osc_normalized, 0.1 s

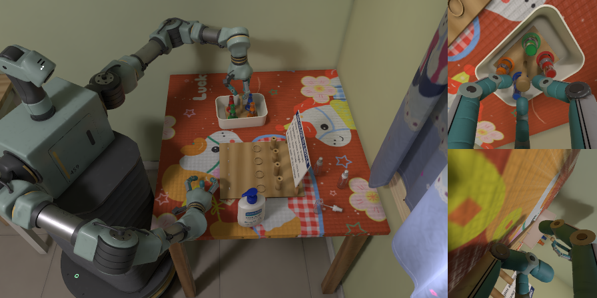R 386 213 22, -36 84 -40, -14 38 92, 48, tips 0 29 103, 30 17 147, -30 17 147. L 348 592 143, 6 1 -100, -92 -39 -6, 31, tips 0 24 146, 21 -12 147, -20 -12 146. Base. Camera 828 -375 1102, -32 55 -77, 88 48 -3

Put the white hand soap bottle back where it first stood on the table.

[0.000, 0.000, 0.000, 0.000, 0.000, 0.000, 0.32, 0.000, 0.000, 0.000, 0.000, 0.000, 0.000, 0.000, 0.000, 0.000, 0.028, -0.041, 0.058, -0.017, -0.025, -0.020, 0.56, 0.000, 0.000, 0.000, 0.000, 0.000, 0.000, 0.000, 0.000, 0.000, 0.000, 0.000, 0.000]
